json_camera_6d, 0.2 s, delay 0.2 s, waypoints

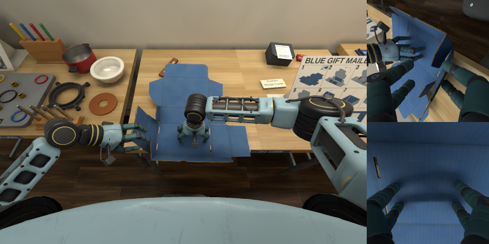R 39 65 672, 0 49 87, -100 1 -1, 85, tips 19 -51 131, 19 50 131, -19 50 131, -19 -51 131. L -151 60 544, 67 16 72, -67 54 51, 43, tips 18 29 131, 19 -30 131, -19 -30 131, -19 31 131. Base. Head 0 60. Camera 633, 0 -49 -87
{"right": {"position": [0.039, 0.065, 0.672], "rotation": [0.009, 0.871, -0.492, -1.000, 0.007, -0.007], "gripper": 0.085, "thumb": [0.019, -0.051, 0.131], "index": [0.019, 0.050, 0.131], "middle": [-0.019, 0.050, 0.131], "ring": [-0.019, -0.051, 0.131]}, "left": {"position": [-0.151, 0.060, 0.544], "rotation": [0.309, 0.828, -0.469, -0.673, 0.538, 0.508], "gripper": 0.043, "thumb": [0.018, 0.029, 0.131], "index": [0.019, -0.030, 0.131], "middle": [-0.019, -0.030, 0.131], "ring": [-0.019, 0.031, 0.131]}, "base": [0.000, 0.000, 0.000], "head": [-0.008, 1.055]}

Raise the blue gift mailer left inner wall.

{"right": {"position": [0.041, 0.073, 0.681], "rotation": [0.005, 0.869, -0.494, -1.000, 0.006, 0.001], "gripper": 0.084, "thumb": [0.019, -0.050, 0.131], "index": [0.019, 0.050, 0.132], "middle": [-0.019, 0.051, 0.131], "ring": [-0.019, -0.050, 0.131]}, "left": {"position": [-0.098, 0.057, 0.531], "rotation": [0.093, 0.865, -0.493, -0.768, 0.377, 0.518], "gripper": 0.044, "thumb": [0.018, 0.030, 0.131], "index": [0.019, -0.030, 0.131], "middle": [-0.019, -0.030, 0.131], "ring": [-0.019, 0.027, 0.130]}, "base": [0.001, 0.000, 0.000], "head": [-0.014, 1.055]}
